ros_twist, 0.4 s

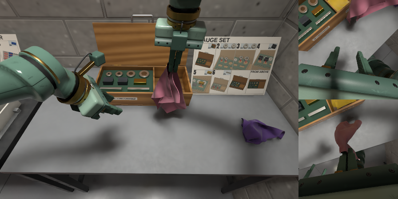R 462 -70 348, 0 1 -100, -14 -99 -1, 2. L 387 106 268, 35 -40 -85, -82 -56 -8, 45. Base. Head 0 50. Camera 127 0 602, 64 0 -77, 0 -100 0

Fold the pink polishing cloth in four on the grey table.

right_twist: {linear: {x: 0.010, y: -0.028, z: 0.006}, angular: {x: 0.01, y: 0.00, z: -0.72}}
right_gripper: {position: 0.000}
left_twist: {linear: {x: 0.008, y: -0.080, z: 0.043}, angular: {x: -0.20, y: -0.14, z: 0.10}}
left_gripper: {position: 0.045}
cmd_vel: {linear: {x: 0.000, y: 0.000}, angular: {z: 0.000}}
head: {pan: 0.00, tilt: 0.00}
